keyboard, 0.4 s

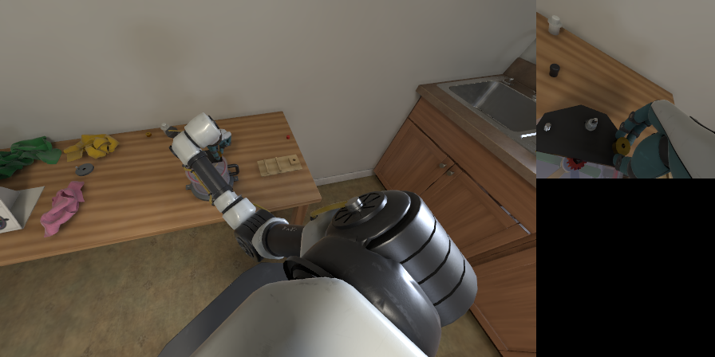R -187 548 533, -2 100 -1, 2 1 100, 17, tips 14 30 124, 25 63 126, 6 62 125, -10 42 57, -21 41 52. Base. Head -43 53. Camera 690, 0 80 61, 100 0 0

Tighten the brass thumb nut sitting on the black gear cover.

> f1 e45 x14 ring -1 1 -2 little 0 1 -1
